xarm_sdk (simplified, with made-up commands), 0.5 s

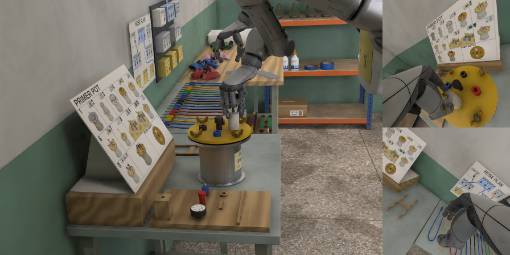R 562 -372 302, 1 0 -100, 100 1 1, 44, tips 14 20 134, 26 81 135, 7 81 136, -11 44 71. L 510 41 221, -1 1 -100, -70 -72 0, 15, tips 15 -29 134, 16 -73 135, 7 -47 75, -11 -44 67. Base. Camera 365 1463 687, 18 -92 -34, -98 -17 -6
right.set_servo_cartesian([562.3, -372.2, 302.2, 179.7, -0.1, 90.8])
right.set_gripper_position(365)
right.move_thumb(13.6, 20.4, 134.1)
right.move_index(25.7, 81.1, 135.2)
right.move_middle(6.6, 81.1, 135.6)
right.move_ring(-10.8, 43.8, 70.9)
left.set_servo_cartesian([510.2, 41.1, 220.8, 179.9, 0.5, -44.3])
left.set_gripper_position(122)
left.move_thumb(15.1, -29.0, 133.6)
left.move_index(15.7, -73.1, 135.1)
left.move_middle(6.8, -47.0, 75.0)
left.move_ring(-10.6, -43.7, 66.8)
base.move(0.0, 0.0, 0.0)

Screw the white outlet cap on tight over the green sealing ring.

right.set_servo_cartesian([562.7, -371.3, 302.2, 179.7, 0.0, 90.8])
right.move_thumb(13.8, 20.6, 134.1)
right.move_index(25.6, 81.4, 135.1)
right.move_middle(6.6, 81.2, 135.6)
right.move_ring(-10.8, 43.7, 70.6)
left.set_servo_cartesian([511.2, 41.7, 221.0, 179.8, -0.2, -111.4])
left.set_gripper_position(2)
left.move_thumb(15.9, -44.0, 129.8)
left.move_index(18.6, -56.0, 130.8)
left.move_middle(6.9, -47.1, 69.2)
left.move_ring(-10.6, -45.2, 61.0)
base.move(0.2, 0.0, 0.0)
